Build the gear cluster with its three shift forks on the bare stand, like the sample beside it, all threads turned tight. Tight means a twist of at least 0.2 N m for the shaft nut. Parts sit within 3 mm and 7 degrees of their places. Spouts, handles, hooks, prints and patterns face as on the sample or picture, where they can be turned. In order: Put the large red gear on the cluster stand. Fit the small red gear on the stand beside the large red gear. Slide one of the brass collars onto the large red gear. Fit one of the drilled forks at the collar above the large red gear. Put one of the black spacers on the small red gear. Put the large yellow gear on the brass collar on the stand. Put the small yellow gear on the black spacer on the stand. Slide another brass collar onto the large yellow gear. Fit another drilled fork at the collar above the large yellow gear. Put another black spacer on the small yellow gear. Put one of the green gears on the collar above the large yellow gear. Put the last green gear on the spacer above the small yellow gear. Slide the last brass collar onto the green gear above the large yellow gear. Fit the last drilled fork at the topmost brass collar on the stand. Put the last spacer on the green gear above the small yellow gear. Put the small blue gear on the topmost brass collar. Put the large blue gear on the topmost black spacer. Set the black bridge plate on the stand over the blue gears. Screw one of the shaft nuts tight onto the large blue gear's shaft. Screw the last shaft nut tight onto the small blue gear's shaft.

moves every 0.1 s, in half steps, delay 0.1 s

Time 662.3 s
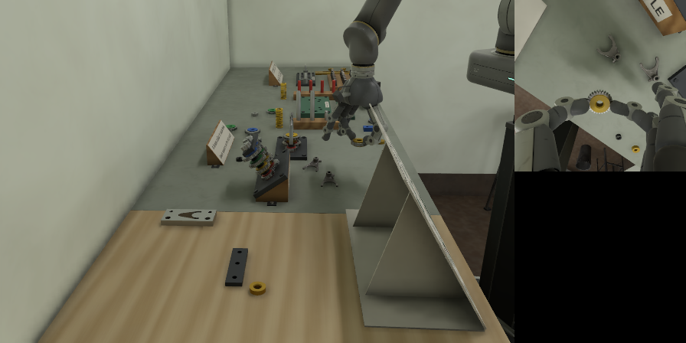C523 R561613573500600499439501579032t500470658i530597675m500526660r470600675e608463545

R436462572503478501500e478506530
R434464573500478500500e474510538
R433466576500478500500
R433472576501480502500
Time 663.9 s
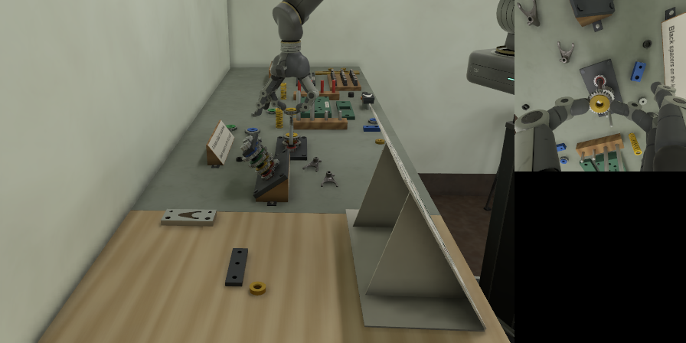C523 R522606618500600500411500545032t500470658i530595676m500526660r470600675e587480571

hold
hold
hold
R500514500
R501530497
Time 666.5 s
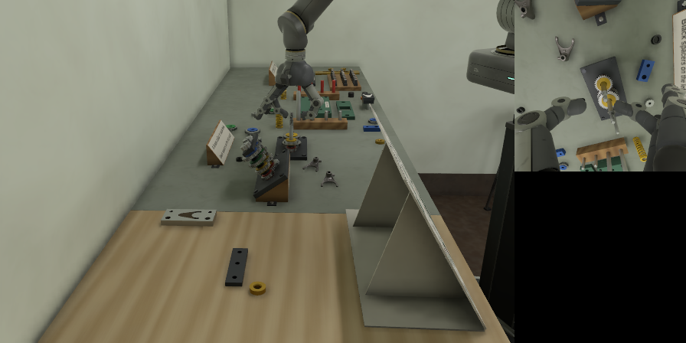C523 R528609620499600500410499544043t500466658i530614666m500532660r470614665e589477572

R593468528499498498500i500510492
R600490532i500508494r500506495e540456514
R600508532e531468518
R600524530499498498500e524478527
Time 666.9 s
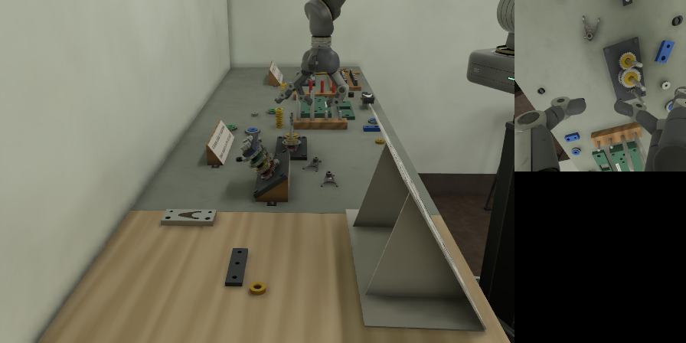C523 R550605626499600500410499543044t500465658i530624658m500533660r470624658e598466576

R595536527
R590546527i500502498
R587552526i500502498
R586556527500498500500
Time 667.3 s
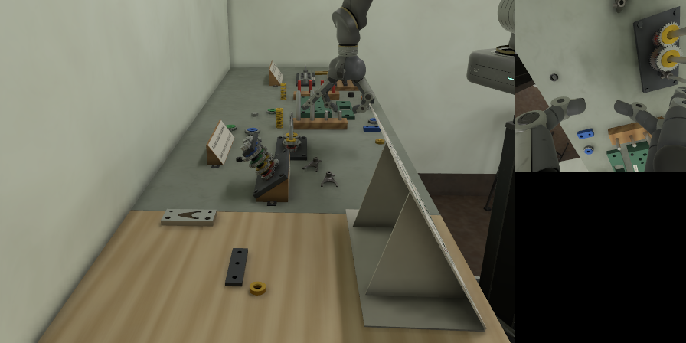C523 R570615632500600500409500542044t500465658i530623659m500533660r470624657e601465585

R586556527
R586556527
R582556524i500503497
R570554520
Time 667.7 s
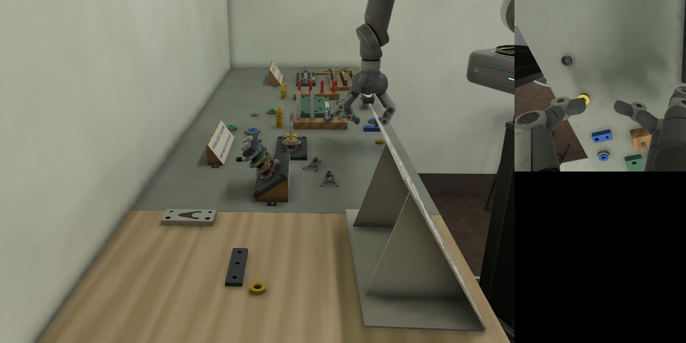C523 R589628638500600500409500541044t500465658i530623659m500533660r470624657e603467603

R553548516502498499500
R530536510
R512524504500500500500
R504512500
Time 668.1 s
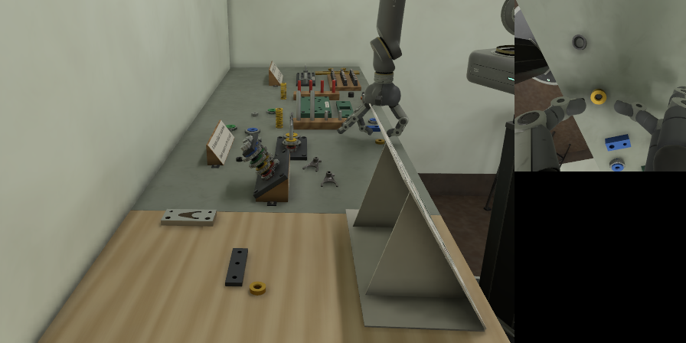C523 R596636640500600500409500541044t500465658i530622659m500533660r470624657e605472615

hold
hold
hold
hold
R500512500t500507500i500502498m500495500
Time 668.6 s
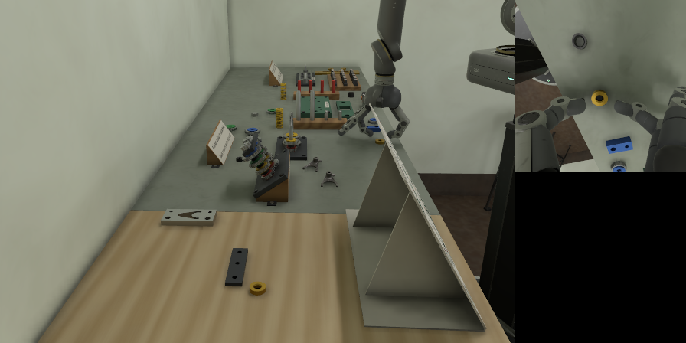C523 R597637640500600500409500541044t500465658i530622659m500533660r470624657e605472616

R499522498
R497518499m500495500
R500510500t500504500m500495500
R502504499t500503500m500495500
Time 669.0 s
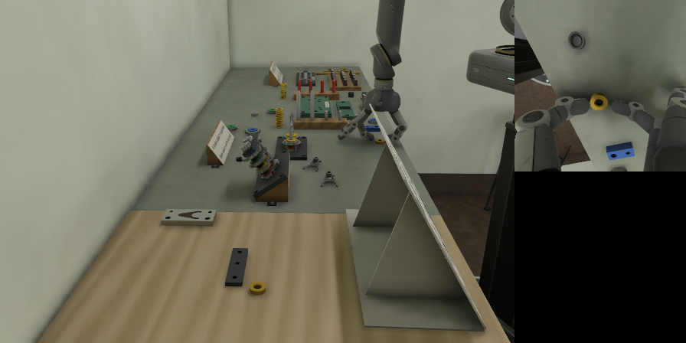C523 R596641640500600500409500541032t500472658i530621660m500527660r470624657e605475619

Rm500495500
Rt500503500m500495500
Rt500503500m500495500
Rt500504500m500495500
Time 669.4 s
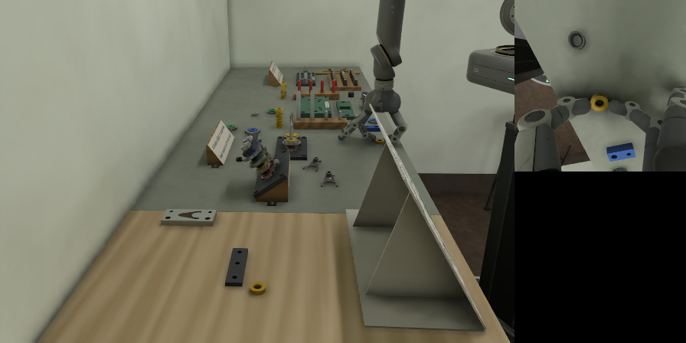C523 R596641640500600500409500541024t500474659i530621660m500521661r470624657e605475619

Rt500499499m500499499
Rt500502498i500502498m500495497r500498502
Ri500499500r500495505
R500498500t500503498i500498501m500495498r500494505
R500494500i500499501r500496503
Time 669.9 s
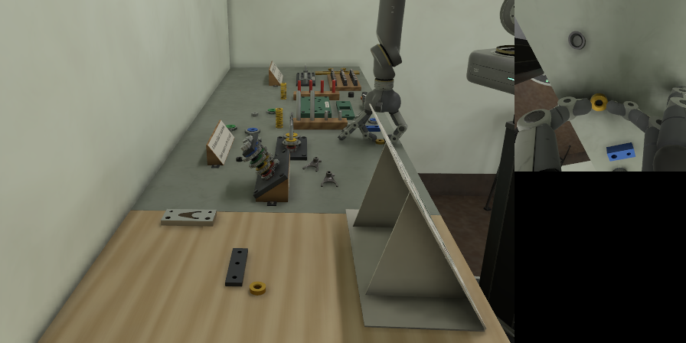C523 R596641640500600500409500541022t500474658i530618662m500520660r470621660e605475619

R497482499t500504498i500501499m500495498r500497503
R493466498i500501499m500494498r500495504
R478446498t500504498i500499501m500493497r500493505
R459434495t500505498i500495503m500492497r500495504
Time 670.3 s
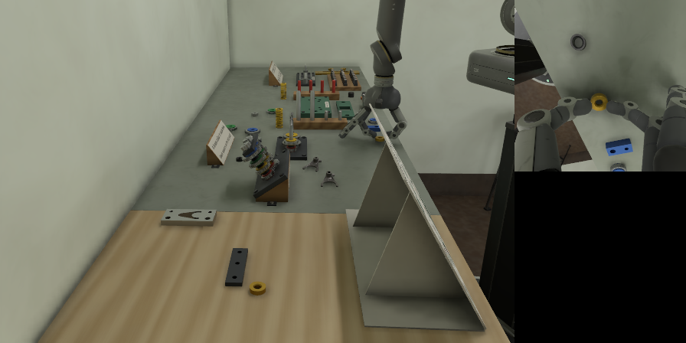C523 R595635640500600500409500541021t500475658i530617664m500520660r470616664e605470611

R436434491t500506498i500494504m500491496r500495503
R420440488m500490496r500495503
R416446488t500507497i500493505m500489495r500497502
R414448489t500508497i500492505m500488495r500494503e482500432
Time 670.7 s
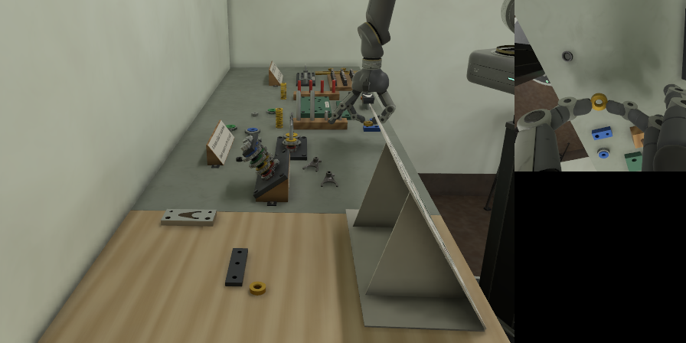C523 R580621637499600500409500541021t500475658i530611668m500519660r470609669e602465593

R414450489t500509496i500492505m500488494r500493504
R411452487500502500500
R409456488i500496502m500487494r500493504
R408460489
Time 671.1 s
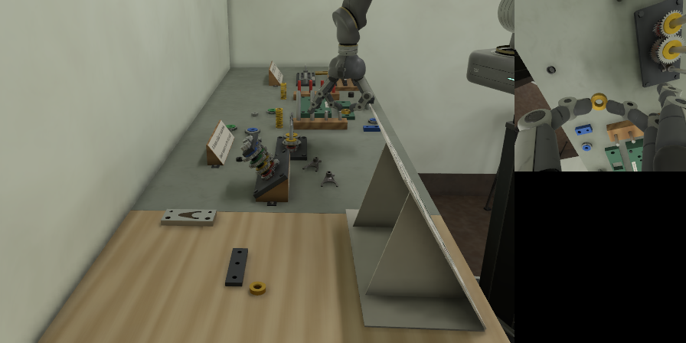C523 R561610635500600500409500542021t500475659i530603673m500519660r470602673e599466582

R405468488i500497502r500495502
R404476486i500496502
R402486487500500500500
R405494488i500499500r500498501
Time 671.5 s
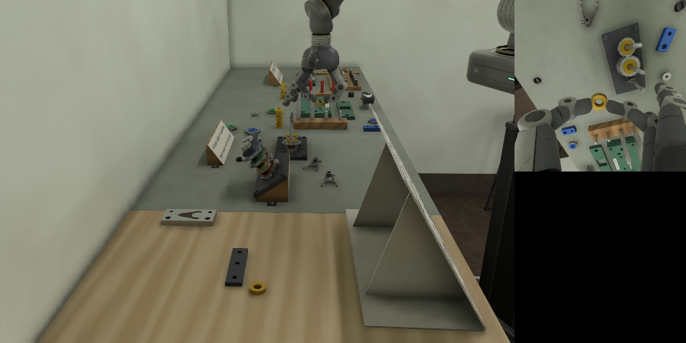C523 R540603632500600500409500542021t500475659i530599675m500519661r470597675e593472578

R418506487i500499500
R436516491
R462520496i500497501
R485518500
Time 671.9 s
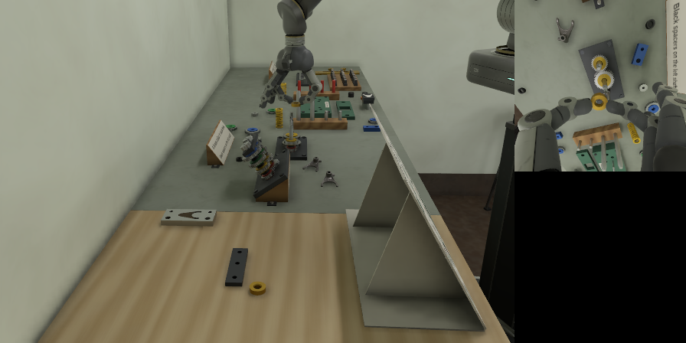C523 R523605630501600500409501542021t500475659i530597676m500519661r470595676e586481578

R498510501
R500502500
hold
hold
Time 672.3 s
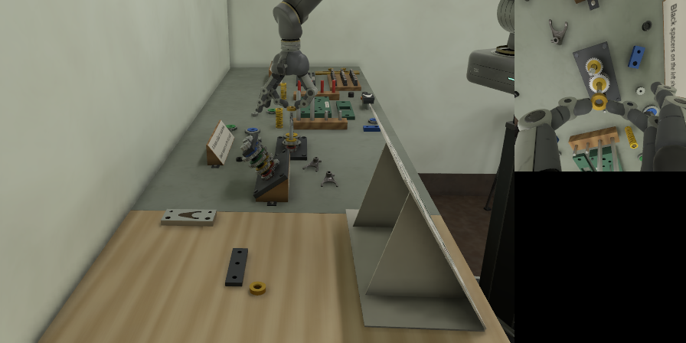C523 R522607630500600500409500542021t500475659i530595676m500519661r470595676e586482578

hold
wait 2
R500512500
R502526499
R503538501e487522499
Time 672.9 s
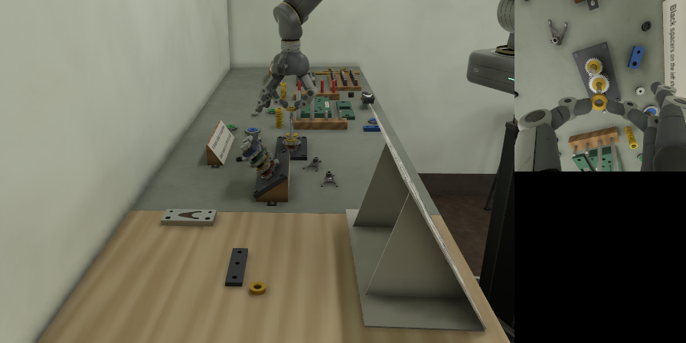C523 R522609630500600500409500542021t500475659i530595676m500519661r470595676e585483579

R501542502
R500546500
R500548500
R500548500
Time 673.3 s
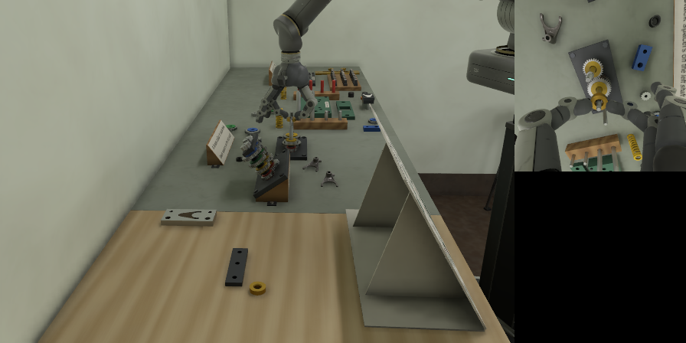C523 R523619630500600500409500542021t500475659i530595676m500519661r470595676e581489580

R500544500
R500532500
R500518500
R500506500
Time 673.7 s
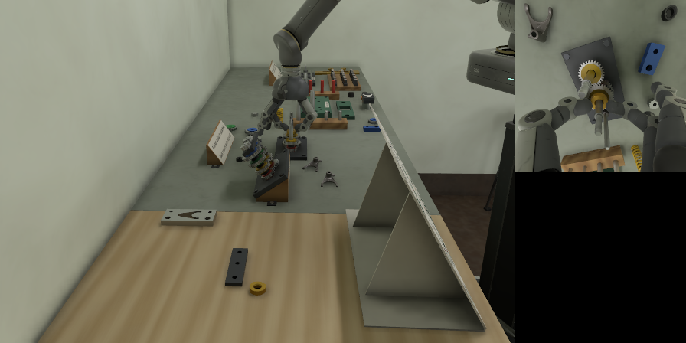C523 R522627630500600500409500542021t500475659i530595676m500519661r470595676e579494581

hold
hold
Rt500506497m500490495
R502498499t500502499m500496499
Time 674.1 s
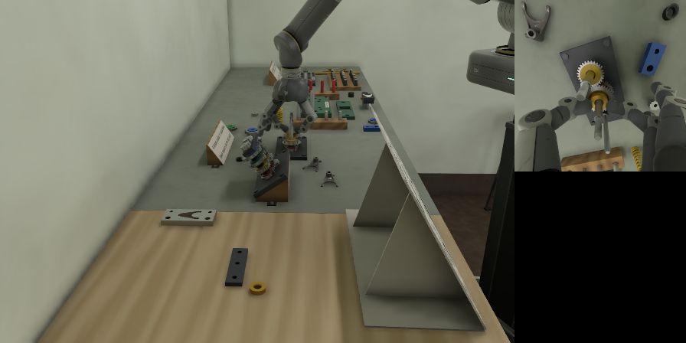C523 R522627630500600500409500542021t500475659i530595676m500519661r470595676e579494581

R500482500t500499500m500501500
R500462500500502500500t500498500m500502500
R502436495500506500500t500496500m500504500
R505422490500510500500t500494500i500510495m500508500r500510495
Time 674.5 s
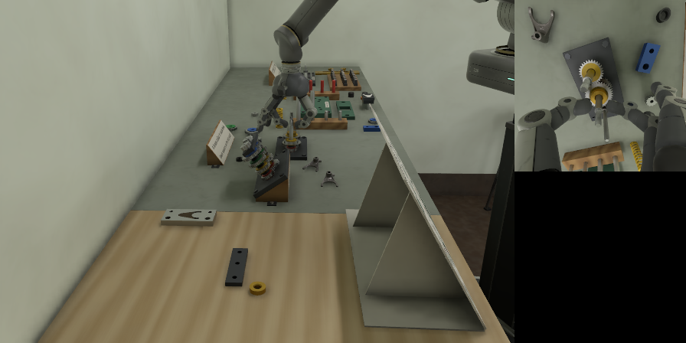C523 R523619629500600500410500544024t500474659i530595676m500521661r470595676e582489579

R508432477498520501500t500496500i500517491r500517491
R513452467498532501500t500498499i500517490m500504499r500520488
R513472463500536500500i500516489r500516489
R513484461500536500500i500514489r500513490
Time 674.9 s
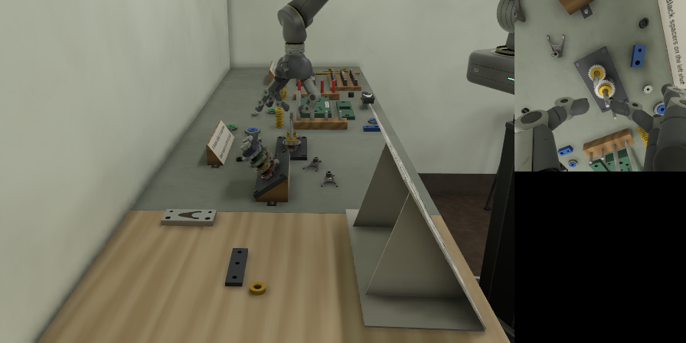C523 R525608623498600500421499562033t500470658i530613666m500527660r470614665e587480572

R513492463499536503500i500511492r500510492e510490455
R513492463499536503500t500501501i500507495e510490455
R514494460500536500500
R513496461500536500500t500501500i500501499
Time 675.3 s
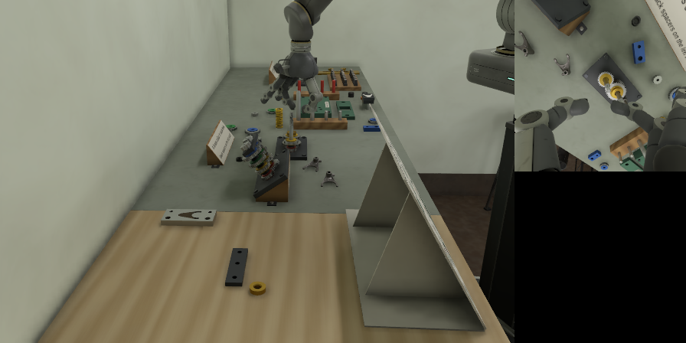C523 R528606615497600500442498581033t500471658i530624658m500527660r470624658e589477562

R513498463501536502500r500501499
R514500464501536502500
R515504462499536503500
R515506462501536502500
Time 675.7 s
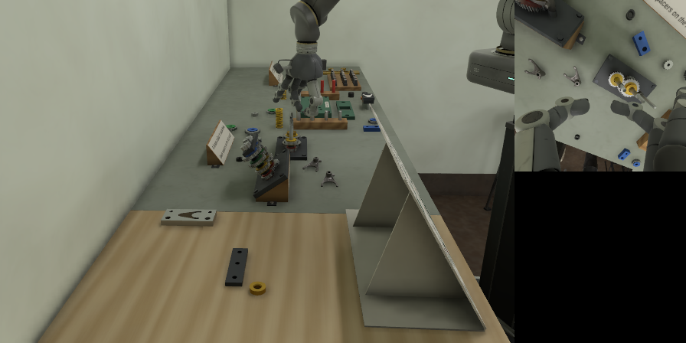C523 R531606606495600501467497594032t500471658i530625657m500527660r470625657e592476553

R513508463501536502500
R513512461501536502500
R513514463501536502500
R513516463501536502500
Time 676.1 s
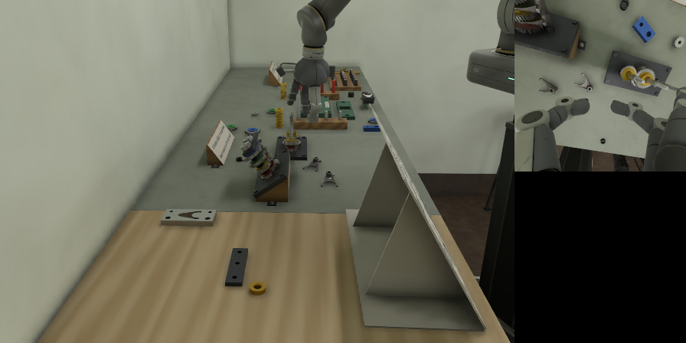C523 R534609598495600503495496600032t500471658i530625657m500527660r470625657e595478544

R513520463501536502500
R513522463502536499500
R513524463502536499500
R513526461503536501500
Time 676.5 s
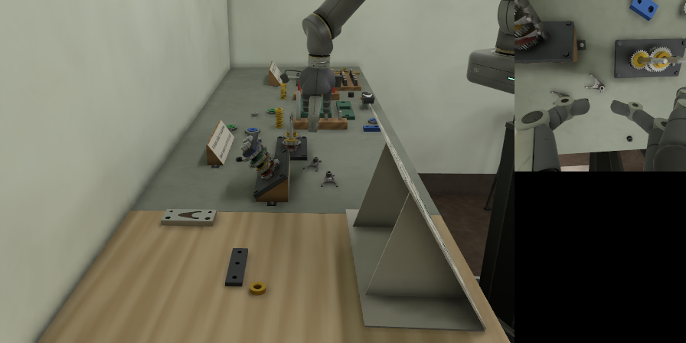C523 R537613590495600506524495597032t500471658i530625657m500527660r470625657e596482533

R515528462503536501500
R513530463501534502500
R513532463501534502500
R513532463503536501500e512542448
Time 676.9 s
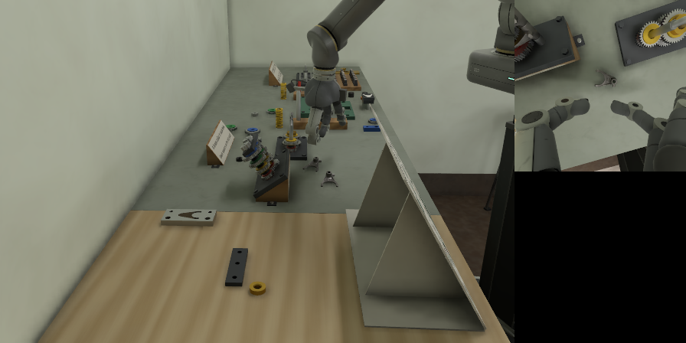C523 R540620581496600508549495587032t500471658i530625657m500527660r470625657e598489523

R513532461503536501500e514546447
R513534461503536501500
R513534463502536499500
R514532464502534499500
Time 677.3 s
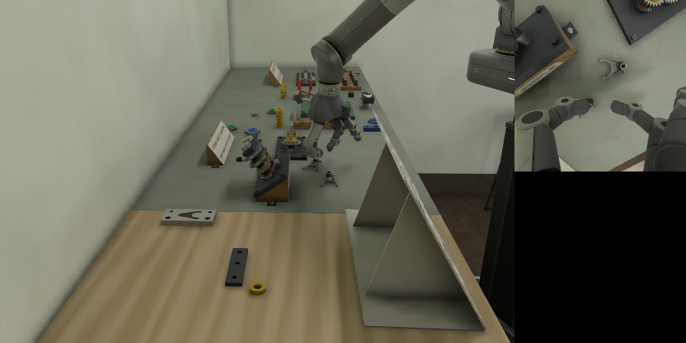C523 R543627573499599511572493569032t500471658i530625657m500527660r470625657e602499512

R511528468501530502500
R509524473501524502500
R506516483500518500500
R503510490500510500500
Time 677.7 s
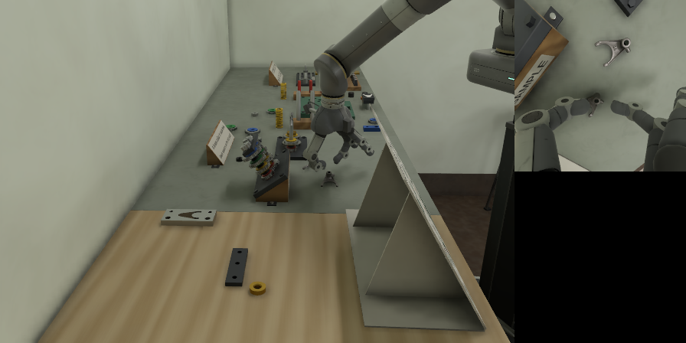C523 R545633567500599512584493554032t500471658i530625657m500527660r470625657e604505506

R500504496500504500500
hold
hold
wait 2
R500508500500504500500t500505500m500495500
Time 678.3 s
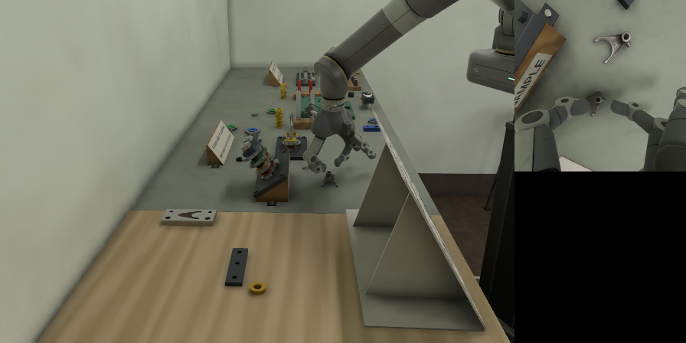C523 R545633566501599512585493552032t500471658i530625657m500527660r470625657e604506506

R499516498500506500500
R499518498m500495500
R500512500500502500500t500503500m500497500
Rt500499500i500499501m500498499r500499501
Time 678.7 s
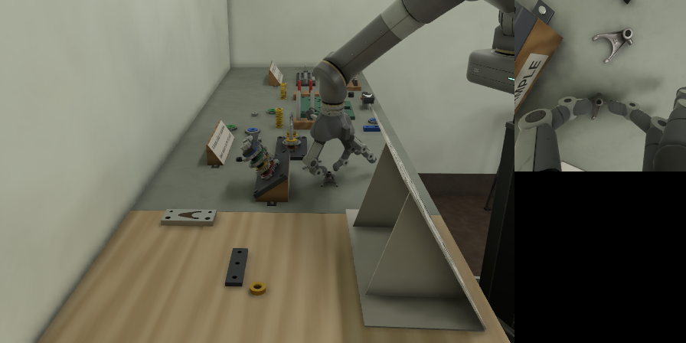C523 R545636566501599512587493550023t500476658i530625657m500522660r470625657e603508506

Rt500501499i500496503m500495498r500496504
R500500500t500499500i500499500m500499500r500499500
Rt500503499i500498502m500495499r500498502
Rt500503500i500503498m500498501r500502498
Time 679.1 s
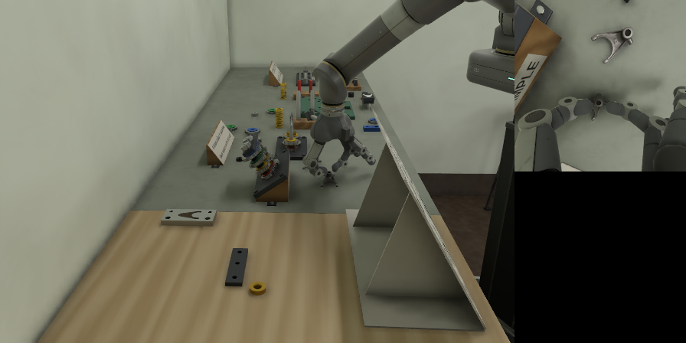C523 R545636566501599512587493550020t500476658i530623658m500519659r470622659e603508506

Rt500505500m500496501r500502498
Rm500496501
Rt500504500m500496500
Rt500504500m500495500
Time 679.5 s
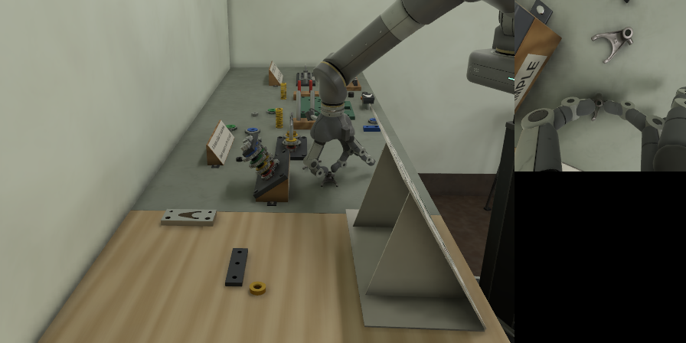C523 R545636566501599512587493550010t500480658i530625657m500514660r470620661e603508506

Rt500504500m500495500
Rt500504500m500495500
Rt500501499i500499500m500497498r500504496
R500502500t500503497i500496503m500493495r500501499
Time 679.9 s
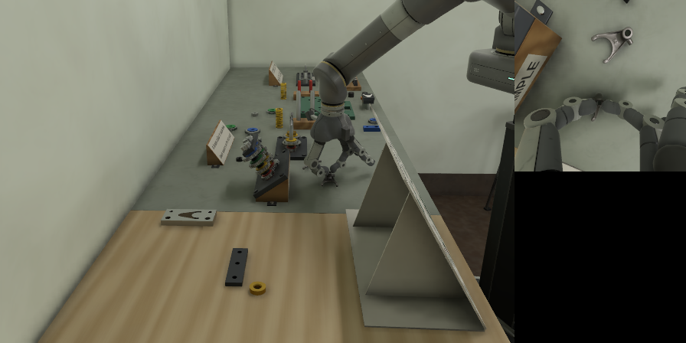C523 R545636566501599512587493550007t500482659i530624658m500513661r470619662e603508506

Rt500505496i500492506m500490493r500497503
Ri500492506r500494504
R500498500t500507497i500494504m500490495r500494505
R501494502i500497502r500493505
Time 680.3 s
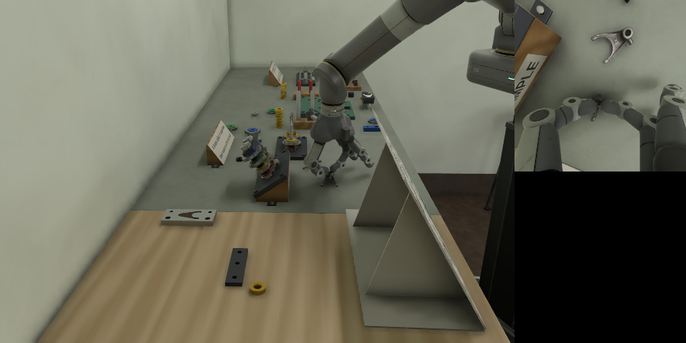C523 R545636566501599512587493550007t500481658i530609670m500512660r470613666e603508506

R497482510r500492505
R495470519
R488458546498500501500
R480452570496500500500t500507496i500503498r500495503
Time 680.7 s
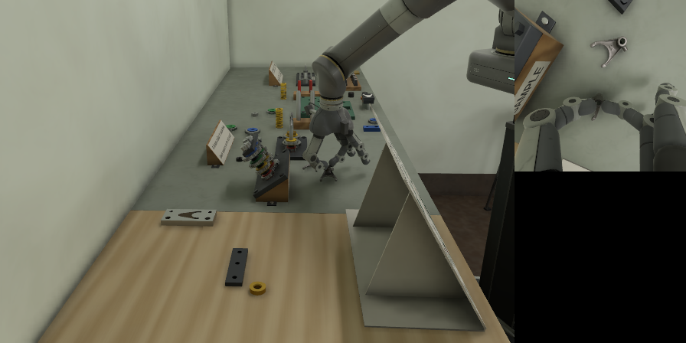C523 R543630571501599512587494550007t500482659i530605672m500512660r470605671e602504509

R477450589494500500500r500494503
R474450594494500502500
R474450594494500502500
R474452592494498502500r500496502e463478570
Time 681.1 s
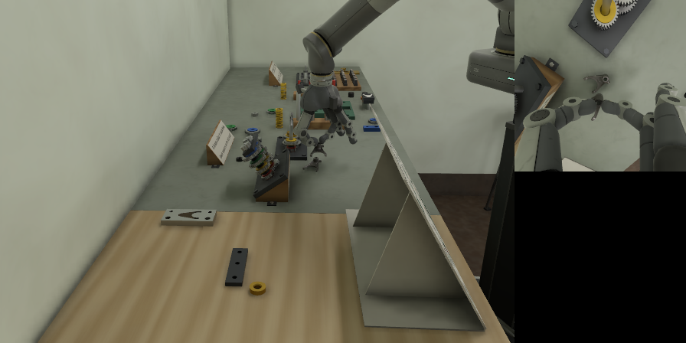C523 R538619591500600507587497550007t500482659i530605672m500512660r470599674e593496524

R474452594494498502500
R474452594496500501500
R475456596496500501500
R473462596494500502500
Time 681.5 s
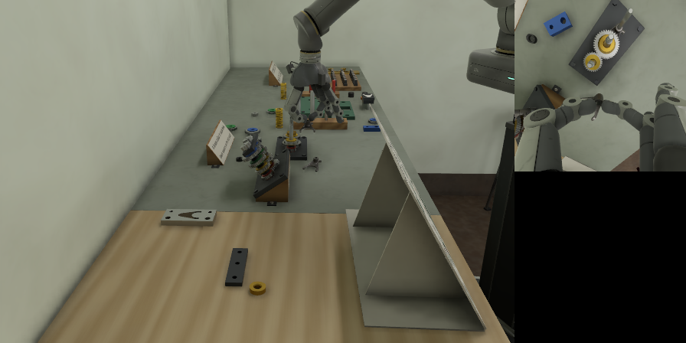C523 R532609612499600504586499551007t500482659i530605672m500512660r470596676e586493540

R472468599494500502500
R474476598494500502500
R479486588494500502500
R481496572497500503500
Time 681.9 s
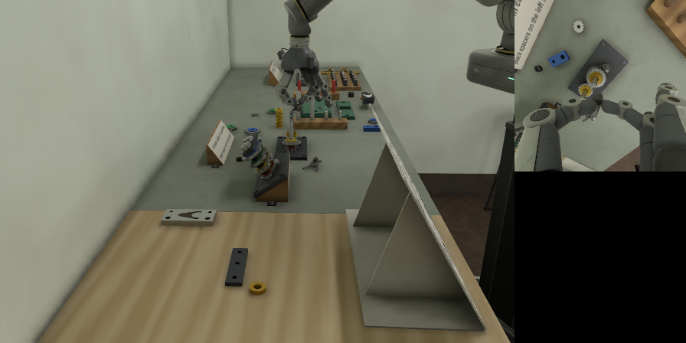C523 R527604633498600499586503551007t500482659i530605672m500512660r470596676e580493560

R485502549499500503500
R492504529
R497502514
hold
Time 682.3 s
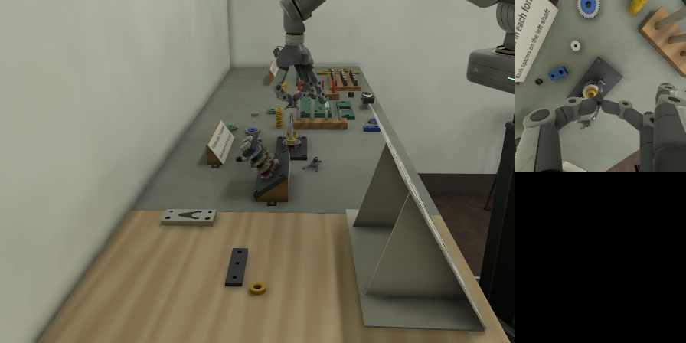C523 R525605640497600498586504551007t500482659i530605672m500512660r470596676e578496567

hold
hold
hold
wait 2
R499508498501500502500
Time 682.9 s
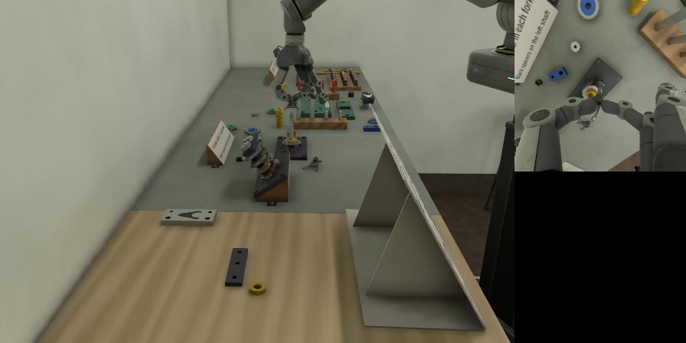C523 R525605640497600498586504551007t500482659i530605672m500512660r470596676e578496567

R501518497504502505500
R501524497
R499526498
R500532500e490524497
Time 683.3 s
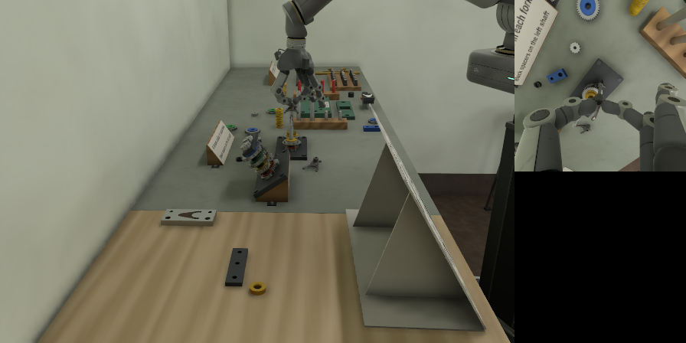C523 R525609640494600500586505550007t500482659i530605672m500512660r470596676e578498566

R500540500
R500546500
R500548500
R500538500
